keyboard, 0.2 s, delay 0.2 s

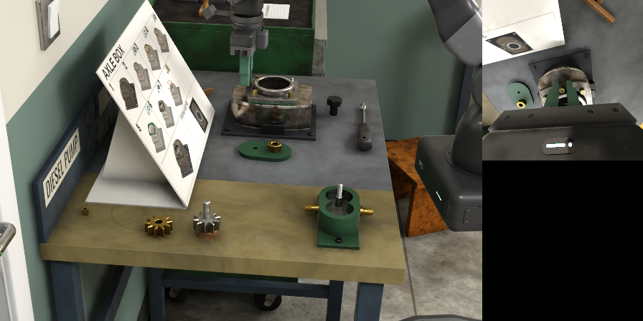R 23 658 1574, 0 100 0, 23 0 97, 14. Base. Camera 1608, 1 48 88, 100 -2 0

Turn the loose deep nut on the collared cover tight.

> d10 s5 x1
